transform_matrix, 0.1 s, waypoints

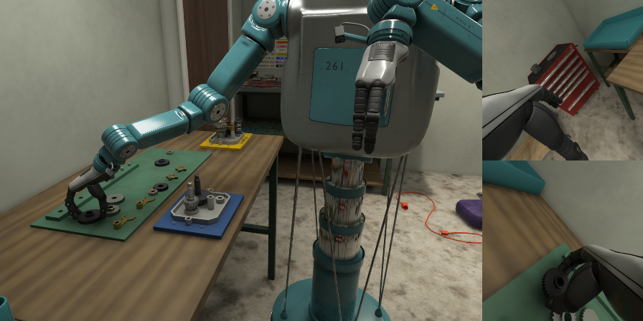R 476 -588 27, 0 -1 -100, 32 -95 1, 54, tips 15 13 124, 24 82 126, 6 81 125. L 468 66 315, 0 0 -100, -100 0 0, 96, tips 15 12 123, 21 -106 124, 4 -106 125. Base. Camera 1014 95 471, -85 -38 -37, -40 91 -2
right matrix: 0.946 0.323 0.002 0.476 0.323 -0.946 -0.013 -0.588 -0.002 0.013 -1.000 0.027; gripper: 0.054; thumb: 0.015 0.013 0.124; index: 0.024 0.082 0.126; middle: 0.006 0.081 0.125
left matrix: 0.000 -1.000 0.000 0.468 -1.000 0.000 0.000 0.066 0.000 0.000 -1.000 0.315; gripper: 0.096; thumb: 0.015 0.012 0.123; index: 0.021 -0.106 0.124; middle: 0.004 -0.106 0.125
base: 0.000 0.000 0.000

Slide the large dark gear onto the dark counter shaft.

right matrix: 0.946 0.323 0.004 0.459 0.323 -0.946 -0.015 -0.572 -0.001 0.016 -1.000 0.061; gripper: 0.039; thumb: 0.016 0.022 0.123; index: 0.024 0.075 0.125; middle: 0.006 0.075 0.124
left matrix: 0.000 -1.000 0.000 0.469 -1.000 0.000 0.000 0.066 0.000 0.000 -1.000 0.316
base: 0.000 0.000 0.001
